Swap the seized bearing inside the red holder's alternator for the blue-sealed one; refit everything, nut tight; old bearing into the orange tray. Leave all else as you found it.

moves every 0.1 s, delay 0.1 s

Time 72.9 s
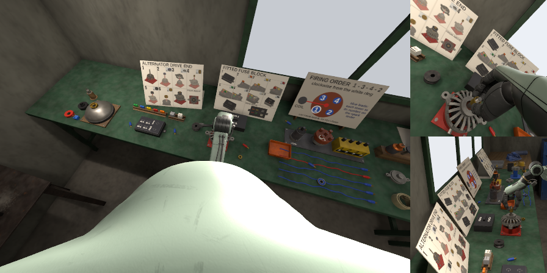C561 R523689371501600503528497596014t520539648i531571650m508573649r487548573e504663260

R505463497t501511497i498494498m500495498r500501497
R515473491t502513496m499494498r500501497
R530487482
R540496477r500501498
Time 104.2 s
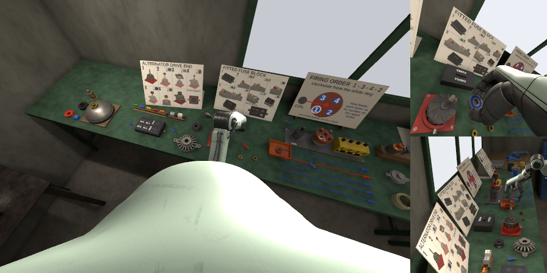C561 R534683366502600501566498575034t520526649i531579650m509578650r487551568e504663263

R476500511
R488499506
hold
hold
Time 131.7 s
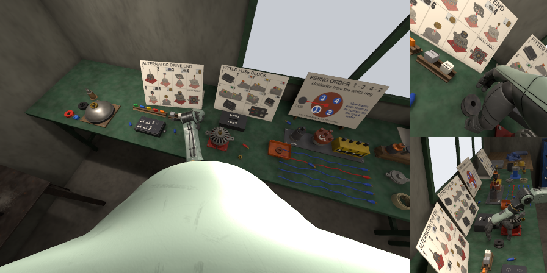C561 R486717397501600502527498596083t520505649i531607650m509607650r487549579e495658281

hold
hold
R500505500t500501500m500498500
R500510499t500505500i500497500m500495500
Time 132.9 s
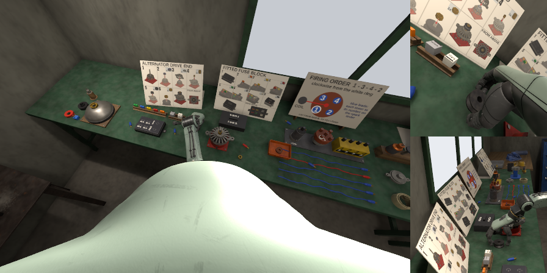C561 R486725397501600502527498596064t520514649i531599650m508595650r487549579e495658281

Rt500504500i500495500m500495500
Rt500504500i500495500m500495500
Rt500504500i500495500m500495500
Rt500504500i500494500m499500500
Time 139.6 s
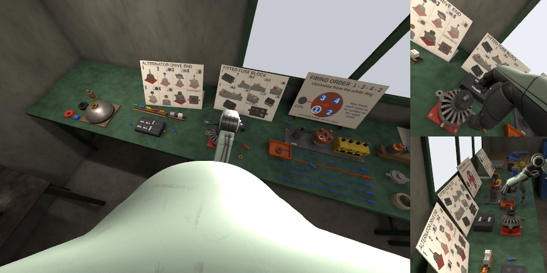C561 R530681365501600503527497596070t519511648i531601650m508600650r487549579e505663260

R536501468
R533505470
R530509474
R525515477
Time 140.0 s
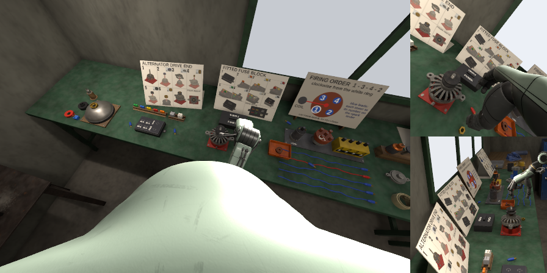C561 R545682351500600503527497596070t519511648i531601650m508600650r487549579e505664253

R521520481
R516527485
R512532489
R507539493
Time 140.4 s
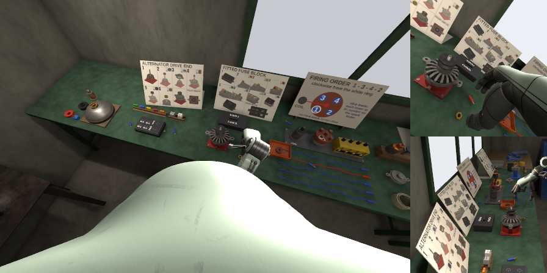C561 R554692344500600503527498596070t519511648i531601650m508600650r487549579e503665247

R504543497
R502545499
R500543500
R499534500
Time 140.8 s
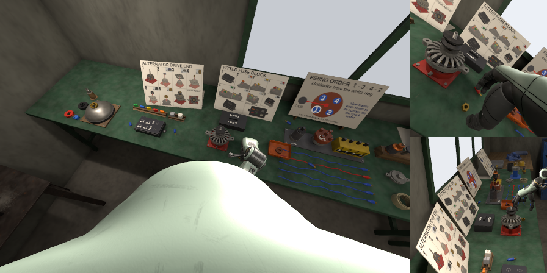C561 R556712342500600502527498596070t519511648i531601650m508600650r487549579e500665244

R499523500
R500512500
hold
hold
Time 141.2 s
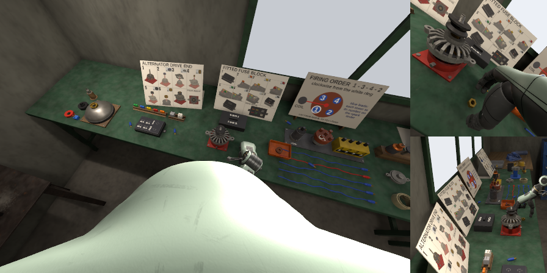C561 R556720342500600502527498596070t519511648i531601650m508600650r487549579e499665243

hold
R499502500500492500500t500504500i500497500m500497500
R499504500500485500500t500506500i500495500m500495500
R499504501500485500500m500495500
R499503501500489500500t500505500i500495500m500495500
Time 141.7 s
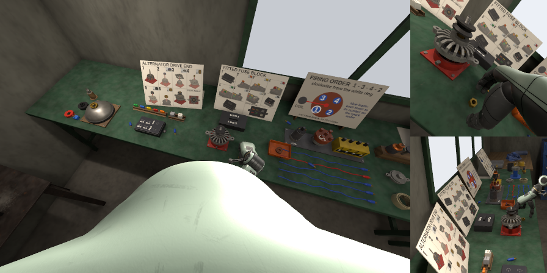C561 R555721342501600502513498599063t519515648i531597650m508597650r487549579e501665245

R499504500500494500500t500504500i500495500m500495500
R499503500t500504500i500495500m500495500
R499503500t500503500i500495500m500495500
R500504500t500504500i500495500m500495500
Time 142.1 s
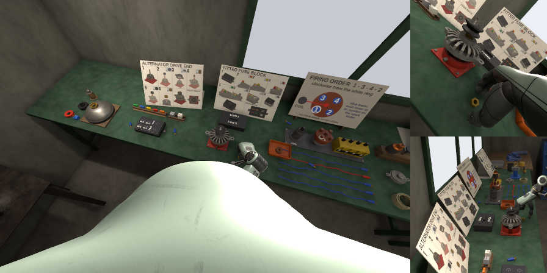C561 R555723342500600502505498600054t520519648i531592650m508592650r487549579e502665246

R500503500i500495500m500495500
R500502500t500504500i500495500m500495500
R500503500t500504500i500495500m500495500
Rt500504500i500495500m500495500
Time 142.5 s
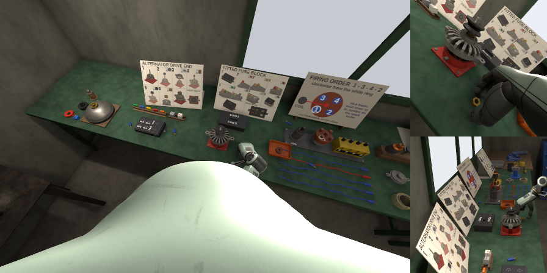C561 R555724342500600502505498600044t520523649i531586650m508586650r487549579e502665246

R500502500t500504500i500495500m500495500
Rt500504500i500495500m500495500
Rt500504500i500494500m500495500
Rt500505500i500494500m500495500
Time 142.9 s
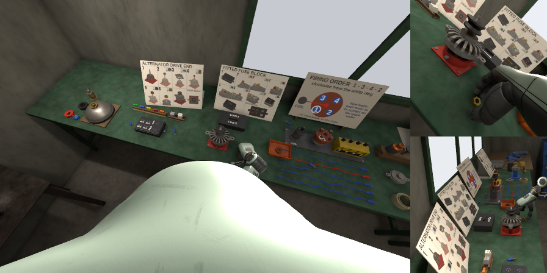C561 R555725342500600502505498600034t520527649i531580650m508579650r487549579e502665246

Rt500505500i500494500m500495500
Rt500505500i500494500m500495500
Rt500506500i500494500m500495500
Rt500506500i500494500m500495500
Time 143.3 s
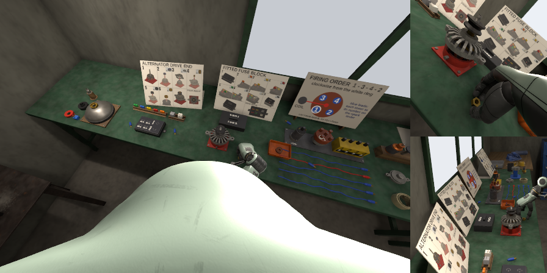C561 R555725342500600502505498600023t520531649i531573650m508573650r487549579e502665246

Rt500506500i500494500m500495500
Rt500503499i500498499m500499499
Rt500508498i499497498m500497498r500500499
Rt501514496i499496498m499495497r500500496
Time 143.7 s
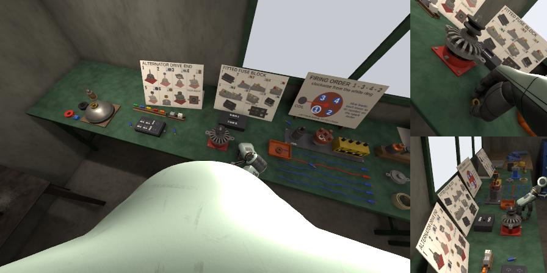C561 R555725342500600502505498600017t520533649i531568650m508570650r487549579e502665246

Rt501517496i499494498m499493497
Rt501515496r500500496
R500499500i499494498m500492497r500500497
R500488500t500514496r500500497
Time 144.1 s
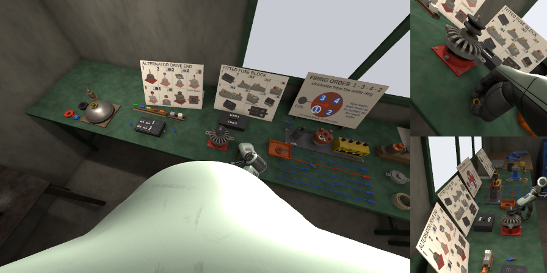C561 R555725342500600502505498600014t520536649i531567650m508570650r487549575e502665246

R500475500r500500497
R500463501500499500500i498494498r500501497
R498455502
R496454504500498500500r500501497
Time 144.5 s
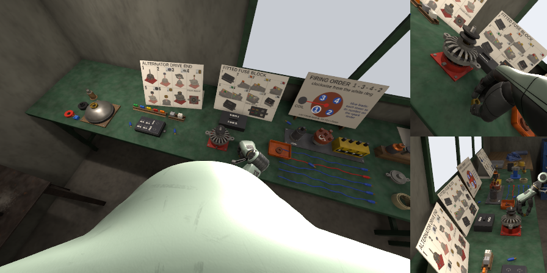C561 R555715342500600503504497600014t520536648i531567650m508570650r487549572e502665246

R494457506499496500500
R491462509499494501500
R488467512500493501500r500501498
R485472515500492501500
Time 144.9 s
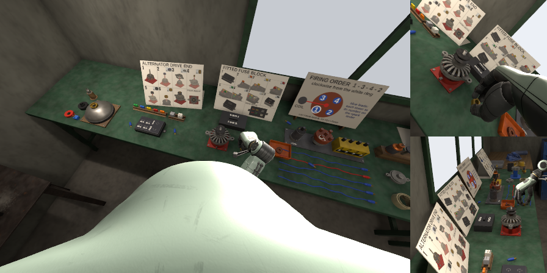C561 R551694346500600503497497600014t520536648i531567650m508570650r487550569e506664251

R482476517499490501500
R479480519500488500500
R477485522500487500500
R474490524500486501500t500512497i499494498r499501500
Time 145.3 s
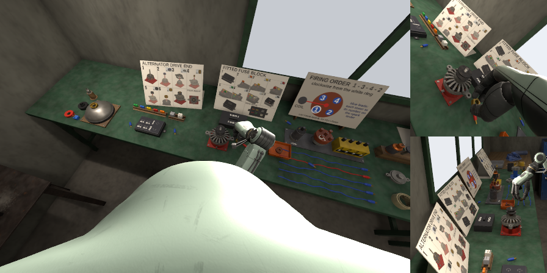C561 R544685352500600502484498599014t520536648i531567650m508570650r487551567e509663257

R471494526500484501500t500513497
R469498528500483501500
R470500528500484501500t500514496
R476501522501487500500
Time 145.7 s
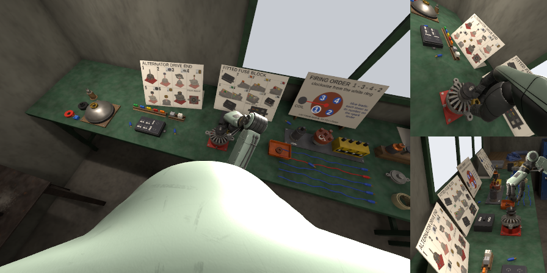C561 R531682364499600502461498592014t520536649i531567650m508570650r486552567e513661268

R483501516501490500500
R491500508
hold
Rt499511497i499495498
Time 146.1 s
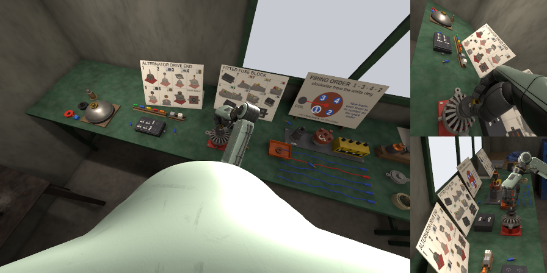C561 R523682371499600502447498585014t520536649i531567650m508570650r486552567e513659274

Rt499509498i499496499m500493497
R500501500
R500504501
R499507502
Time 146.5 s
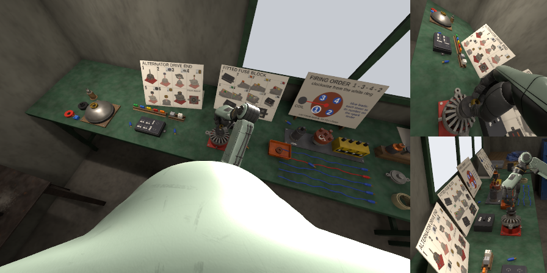C561 R523682371499600502447498585014t520535649i531567650m508570650r486552567e513659274

R499508502
R500507501
hold
hold
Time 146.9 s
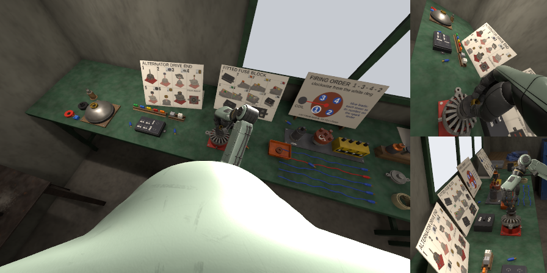C561 R523686372499600502448498585015t520535649i531567650m509570650r486552567e513660274

hold
R500503500
R500506500
hold
